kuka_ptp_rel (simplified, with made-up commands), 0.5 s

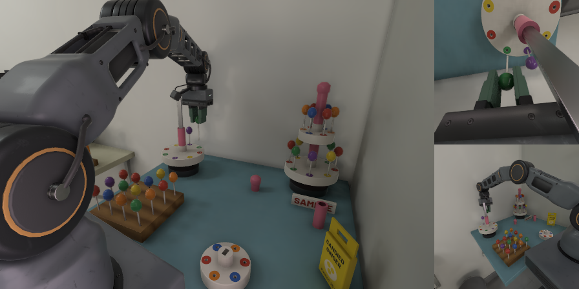R joints -21 54 52 0 74 14, 626 216 187, -1 0 -100, -12 99 0, 22. Torso joints 513. Base. Camera 20 -264 385, 78 52 -36, 55 -84 -1

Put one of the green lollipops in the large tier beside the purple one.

PTP_REL {A1 -0.05, A2 1.01, A3 1.11, A4 0.00, A5 -2.12, A6 0.05}
GRIP(16.3)
